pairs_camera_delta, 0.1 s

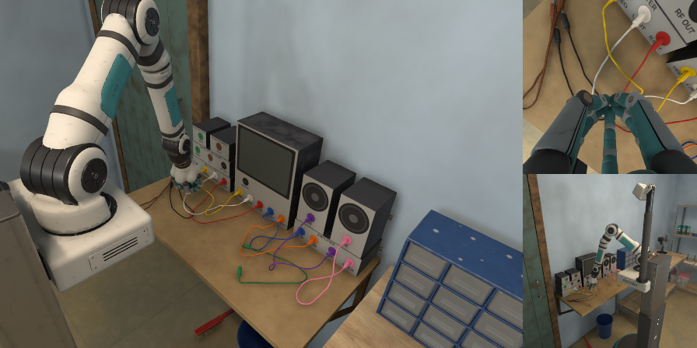R -261 53 1270, 3 61 79, 62 61 -50, 6, tips 0 -11 145, 11 -3 146, 6 9 146, -7 9 146, -10 -3 146. Base. Camera 853, 7 -83 -55

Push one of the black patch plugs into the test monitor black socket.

position x=-31 y=+9 z=+0 rotation rx=-8.7 ry=-5.5 rz=-0.9 grip=+2 thumb thumb_x=+0 thumb_y=-1 thumb_z=+2 index index_x=+1 index_y=+0 index_z=+2 middle middle_x=+1 middle_y=+1 middle_z=+0 ring ring_x=+0 ring_y=+1 ring_z=+2 little little_x=-2 little_y=+0 little_z=+1 | base forward=+0 left=+0 turn_left=+0.0
